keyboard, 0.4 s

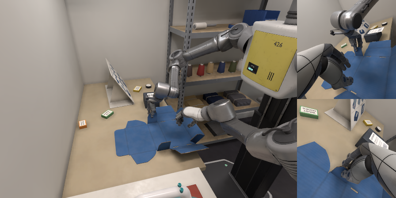R 18 642 868, -2 98 -20, -32 19 93, 0, tips 17 42 134, 27 56 134, 6 55 135, -11 53 131. L 190 546 669, -14 95 27, 84 25 -48, 27, tips 15 -29 134, 25 -72 136, 7 -73 136, -11 -72 131. Base. Camera 700, 0 51 86, 100 0 0

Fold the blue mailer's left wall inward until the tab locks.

R> a24 s8 i1 thumb 1 1 -1 index 0 1 0 L> a44 f7 s3
